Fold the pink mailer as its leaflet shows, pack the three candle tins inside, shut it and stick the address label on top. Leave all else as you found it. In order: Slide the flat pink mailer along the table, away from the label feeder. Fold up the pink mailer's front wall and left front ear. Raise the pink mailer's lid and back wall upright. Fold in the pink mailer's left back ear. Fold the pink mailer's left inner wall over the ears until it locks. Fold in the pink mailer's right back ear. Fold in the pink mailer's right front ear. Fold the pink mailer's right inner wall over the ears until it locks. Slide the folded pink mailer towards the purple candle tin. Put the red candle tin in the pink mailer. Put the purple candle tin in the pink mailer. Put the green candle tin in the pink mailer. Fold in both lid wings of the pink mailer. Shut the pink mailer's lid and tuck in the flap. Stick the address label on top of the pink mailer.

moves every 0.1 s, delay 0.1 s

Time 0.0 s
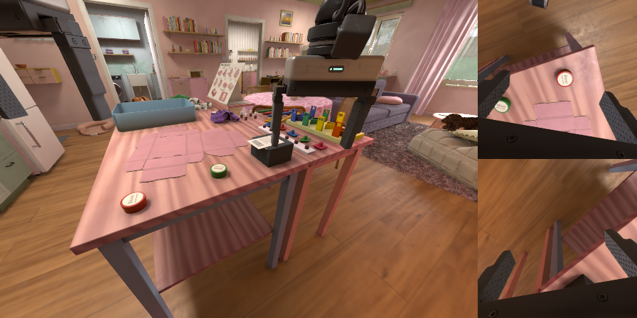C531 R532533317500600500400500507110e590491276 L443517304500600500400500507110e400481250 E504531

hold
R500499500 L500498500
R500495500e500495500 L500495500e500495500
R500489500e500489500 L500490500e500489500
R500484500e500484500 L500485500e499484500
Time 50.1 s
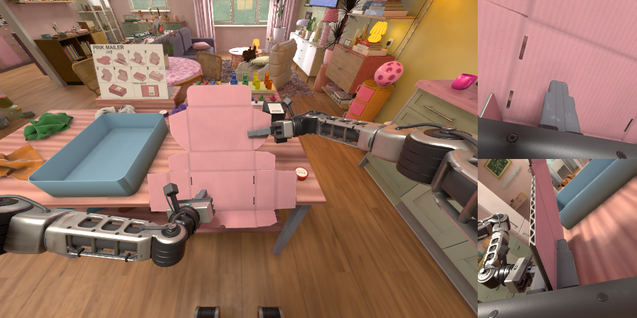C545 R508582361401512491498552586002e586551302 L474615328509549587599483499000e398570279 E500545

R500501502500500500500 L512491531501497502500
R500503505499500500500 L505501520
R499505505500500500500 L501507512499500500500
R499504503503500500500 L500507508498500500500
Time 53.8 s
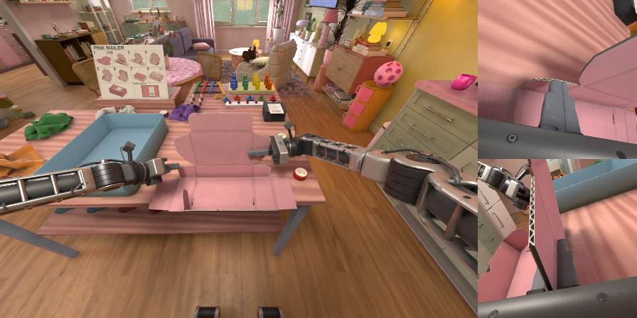C545 R509601359401513497499510599002e584562299 L444612353546557569584448487000e379548265 E500545

L491504522498503492500
L499512523493504493500e524478542
L506519524489506494500e534486548
L513525518486508494500e537497542
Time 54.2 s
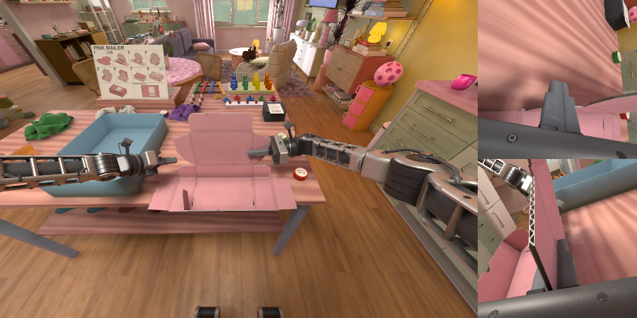C545 R509601358401513497499510599002e584562299 L441614362556553563576436486000e385538279 E500545

L521532506483509494500e536512534
L520531491485508496500e522517518
L507516479492504499500e496507495
L498501472496499501500e479495482
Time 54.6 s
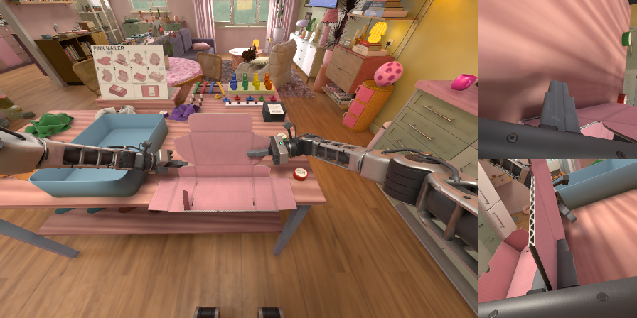C545 R509601358401513497499510599002e584562298 L448626365568560543569428492000e399541293 E500545

R498513495498500499500 L498495471495495502500e476489478
L505495472492492502500
L511494475490489501500
L517494479488487500500
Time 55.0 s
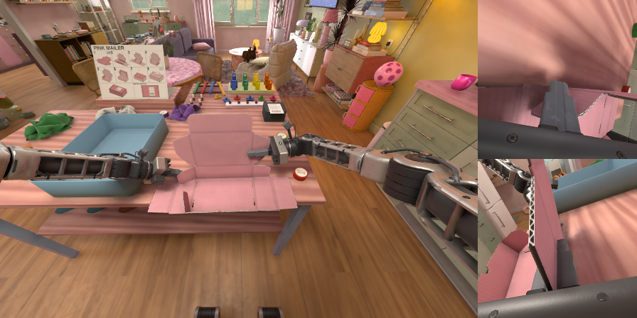C545 R509601358401514497498510599002e584562299 L449625352564565541571429502000e391537285 E500545

L522495485487486500500
L527496491489488500500
L529497499492491499500
L528499508495495498500
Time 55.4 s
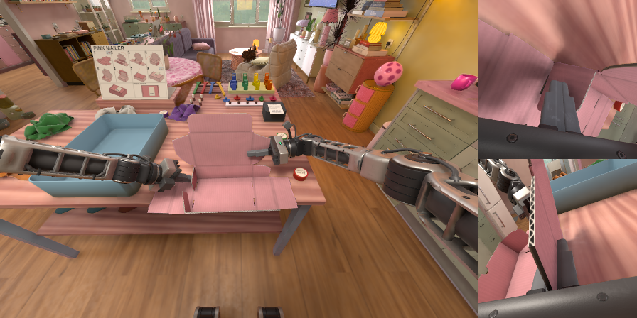C545 R509601358401513497498510599002e584562299 L458622345555572541568432529000e393530288 E500545

L526500517498498498500
L519500517
L509500509
L495496498501500500500
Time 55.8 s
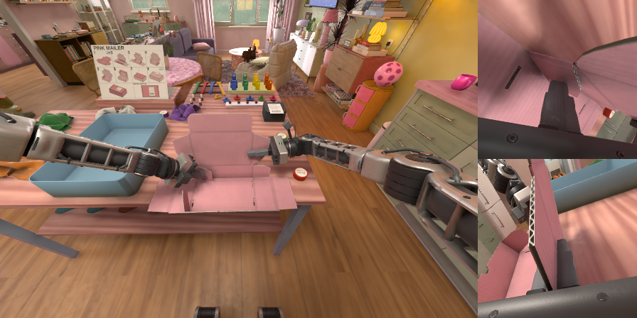C545 R509601358401514497499510599002e584562298 L468622350555573541565432535000e401530295 E500545

L478488486503498499500
L472484478505492497500
Re498505499 L479483477510485494500e451532444
L482484479513479494500e459542441
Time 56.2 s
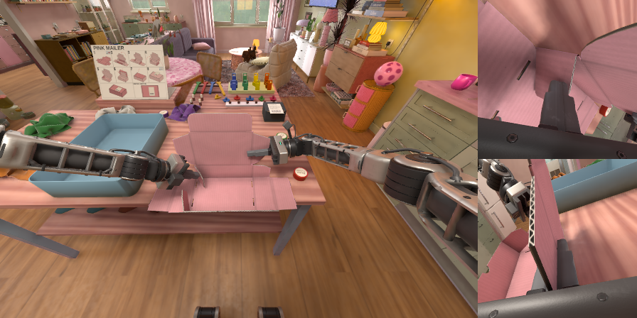C545 R509601358401513498499510599002e584562298 L462617345554570547561429536000e391530285 E500545

L473494477512477496500e471537444
L465509470509478499500e482527453
L466522466508480500500e490521465
L471528465507481499500e497519479
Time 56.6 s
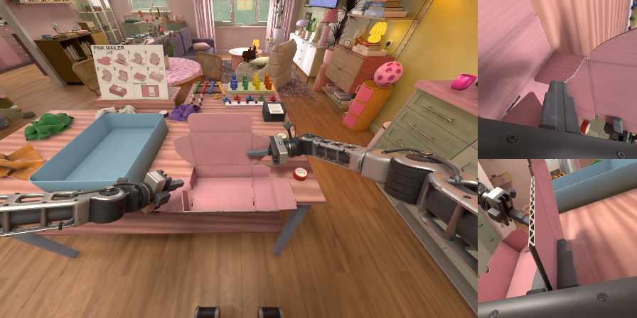C545 R509601358401513498499510599002e584562299 L450615333537558573545420540000e377546262 E500545

L472531465508481497500e500521484
L470532468509481496500
L468536480510481496500
L469539492509482497500
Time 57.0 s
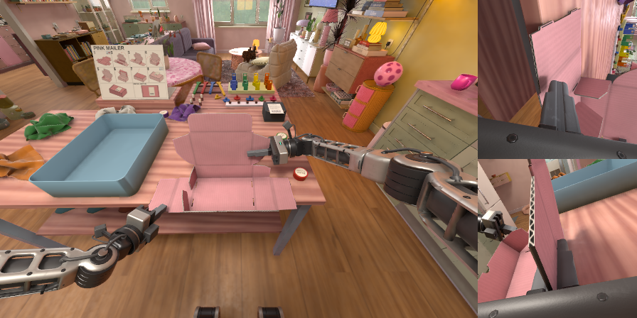C545 R509601358401514498499510599002e584562299 L437628318515547587530414541000e377555254 E500545

L480526499506488499500
L493509500
hold
L500501501499500500500
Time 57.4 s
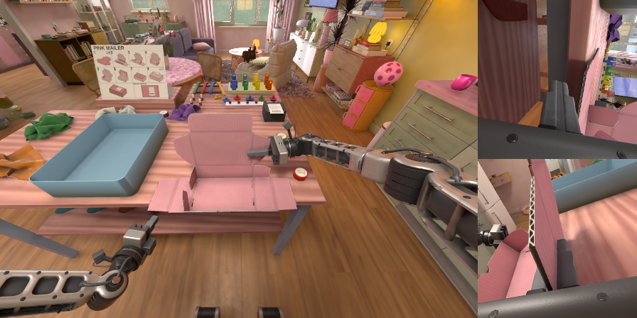C545 R509601358401514498499510599002e584562299 L428639315500537593521409536000e381564255 E500545

L500501503
L500502513
L500503523500499500500
L499493518501500500500
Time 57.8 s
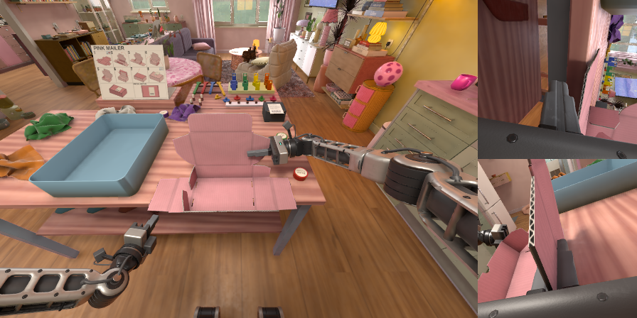C545 R509601358401514498499510599002e584562299 L428639318500538593521409537000e381565256 E500545

L499480506501501500500
L500473501503502500500
L501472501504503500511
L504473501506505500500
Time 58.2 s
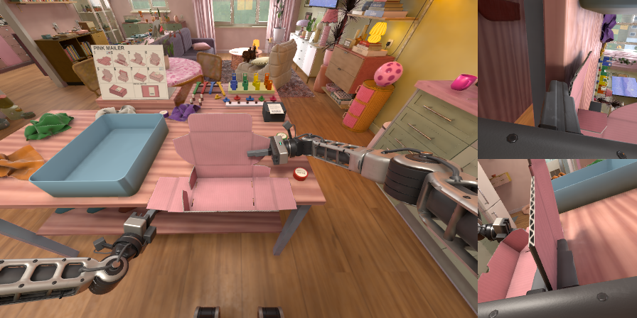C545 R509601358401513498499510599002e584562299 L428632322501535594521408534000e379561255 E500545

L508473501509507499521
L514474502512509498500e498495500
L519477504514509498520
L522482508514508498500
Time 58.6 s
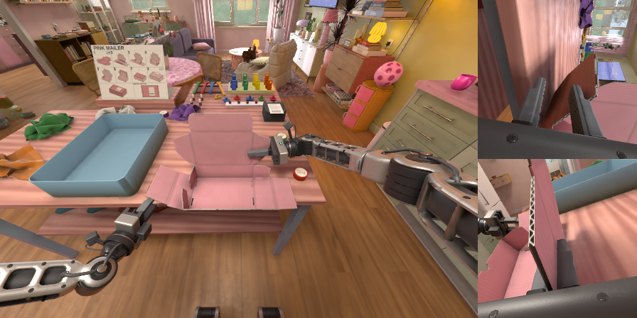C545 R509601358401513498499510599002e584562299 L432620322511523597523405520030e377556253 E500545

L524487510513505498511
L524491511510502498500
L523494512507498499505
L524496510503495499500
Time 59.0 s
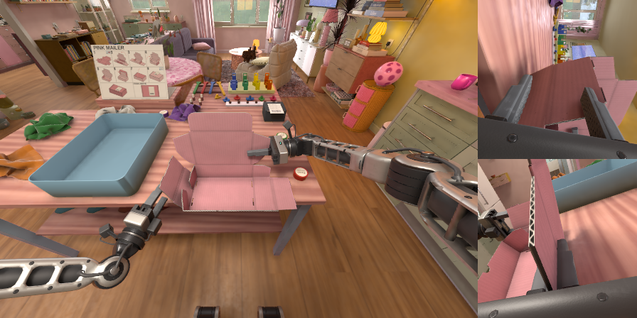C545 R509601358401513498499510599002e585562299 L442613326519504598521402500061e380562257 E500545

L524497508501492499500
L522498509500489499500
L520499512499487498500
L515501518499491500500e521515517
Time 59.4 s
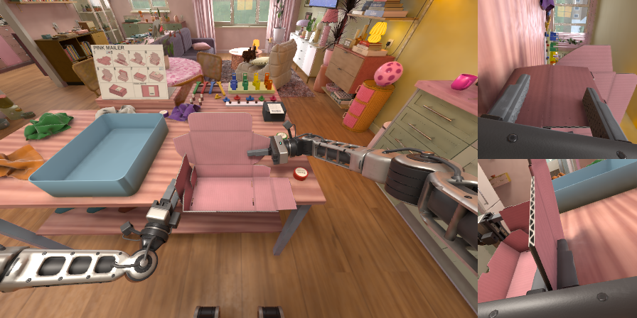C545 R509601358401513498499510599002e585562299 L452611330508500600519402498066e388572264 E500545

L510501523499497504504e514505516
L508502520500500513500e510501514
L509503514499500521500
L509504508498500524500
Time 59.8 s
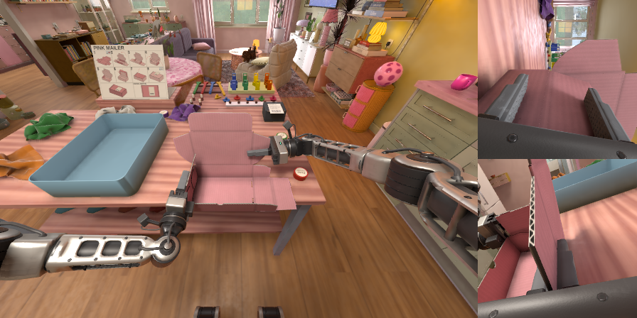C545 R509601359401513498499510599002e585562299 L457611337500500600527404500070e395576270 E500545

L509505505498500525500
L508507503496501526500
L508508502494501525496
L507509502492502524500e505496510
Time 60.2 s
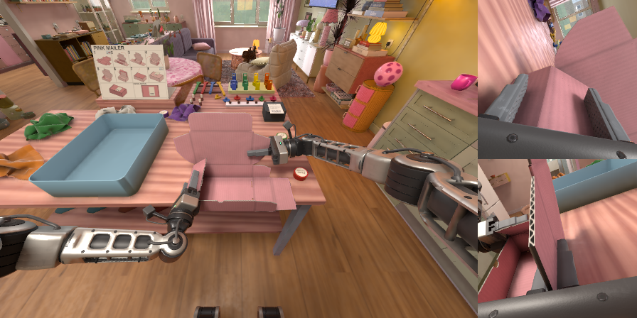C545 R509601359401513498500510599002e585562299 L460613339499504600560420503070e398576274 E500545

L506511502490503523494e503493511
L505511501487504522500
L505512501485504520492
L502512500483505519500
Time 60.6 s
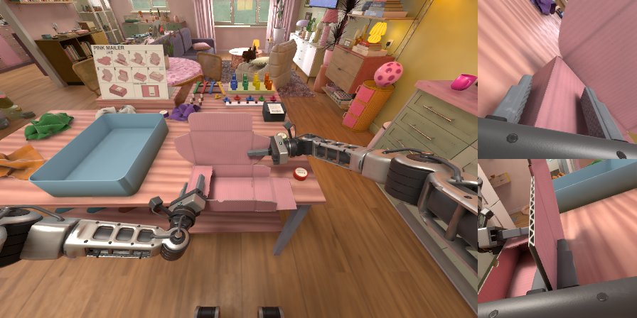C545 R509601359401513498499510599002e585562299 L463616339500518598584447510060e399574278 E500545

L503512500481506517490
L500510501480506516500
L501509501480507515493
L499507501481507516500
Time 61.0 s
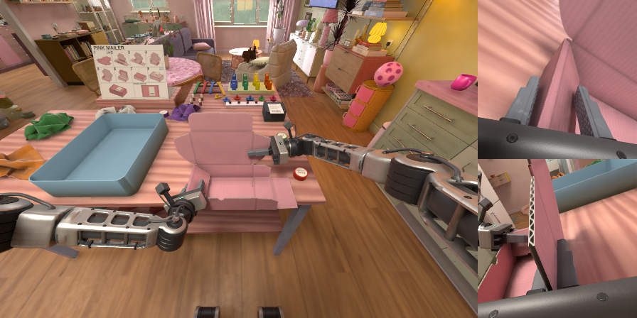C545 R509601359401513498500510600002e585562299 L462620339500542591596474512044e397568281 E500545

L498506501481507517490
L497505500482506519500e507481518
L497504501483505519500
L497505503482502514500
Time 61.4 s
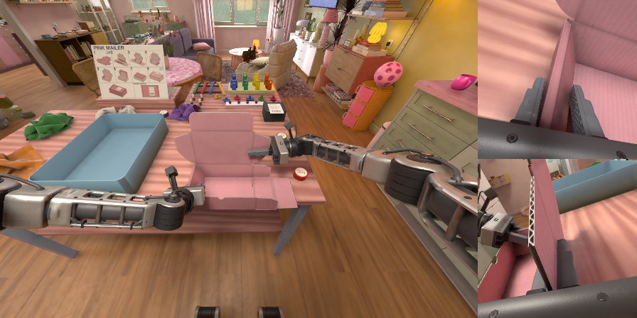C545 R509601359401513499500510600002e585562298 L461623338497564576600500504032e397560285 E500545

L497508504480498509500
L497510504479496506500
L496512505479494505490
L495511505484494505490
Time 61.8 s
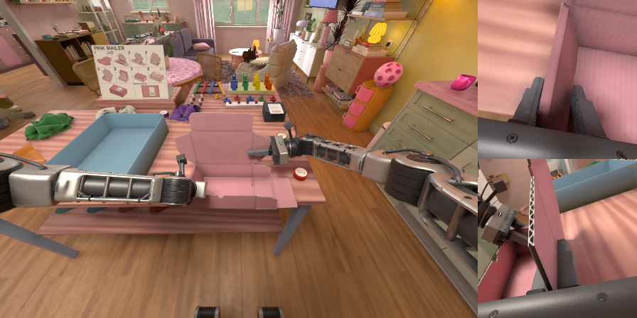C545 R509601359401513499501509600002e585562299 L461624338491582557599512498035e400555290 E500545

L494509503490496505490
L493507503494497506490
L492506503496497507490
L493506502497497507490
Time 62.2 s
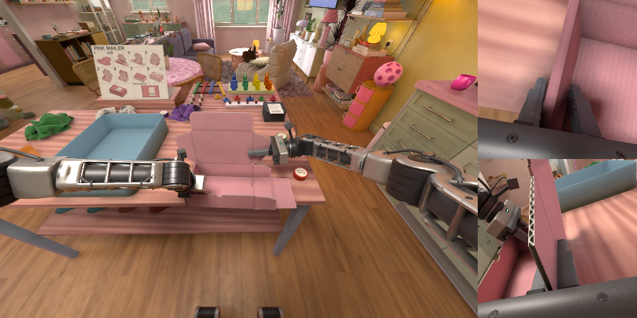C545 R509601359401513500501510600002e585562298 L459625338492588546600510499027e400553291 E500545

L494505503497497507490
L496505503497497506490
L498505503498498505490
L499505503498498504492
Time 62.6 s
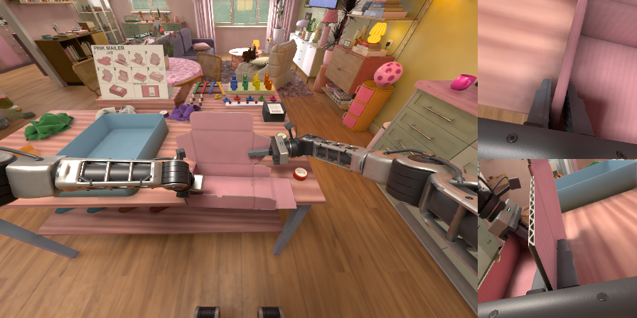C545 R509601359401513500501510600002e585562298 L458625338489589545599512500016e400553291 E500545

L499505503498498504492
L499504503499497505493
hold
hold
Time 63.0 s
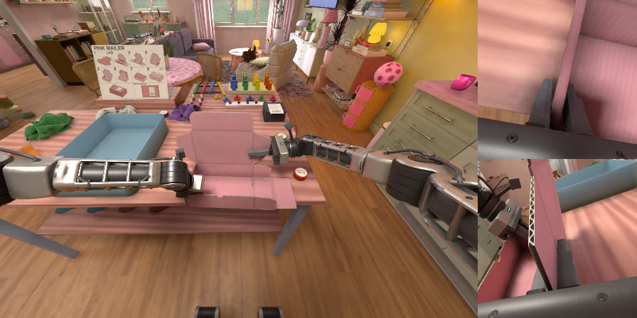C545 R509601359401513499501510599002e585562298 L458626338491589545599510499014e399553290 E500545

L498506506502497506500
L499508508505497506510
L500506513501499505508
L500500517495502501500
